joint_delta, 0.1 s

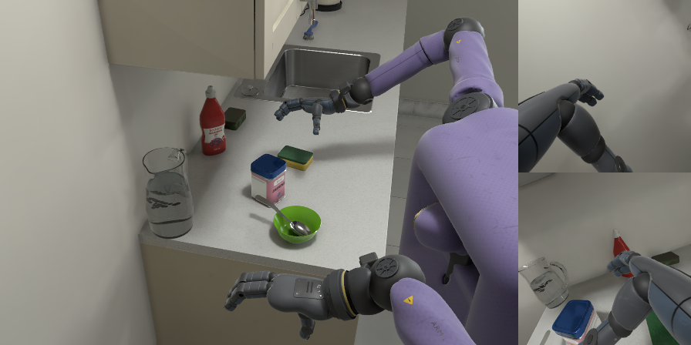R joints 53 114 -92 101 50 24 109, 347 -606 188, 62 59 -51, 70 -71 2, 83, tips 17 -23 97, 26 104 99, 7 104 99. L joints 108 49 -98 129 39 -66 81, 495 134 307, 41 -10 -91, -88 23 -42, 83, tips 16 18 100, 26 -100 102, 7 -100 102. Torso joints 439. Camera 551 641 929, -7 -81 -58, -100 8 0

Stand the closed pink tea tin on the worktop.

done
